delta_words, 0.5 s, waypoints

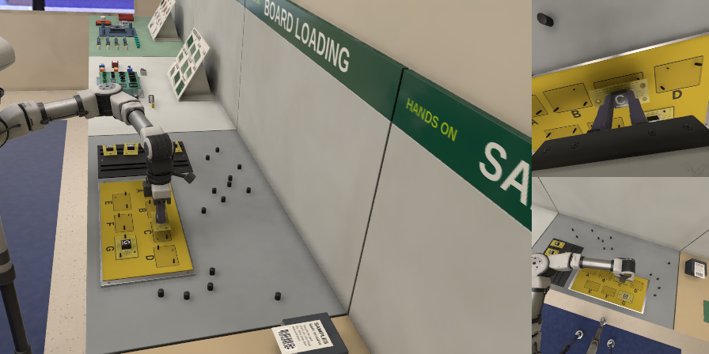R -235 815 1197, 0 100 1, 29 0 -96, 25. Base. Camera 1729, 4 48 88, 100 -9 0

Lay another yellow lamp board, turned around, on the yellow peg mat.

R down 26 away 1 close 25
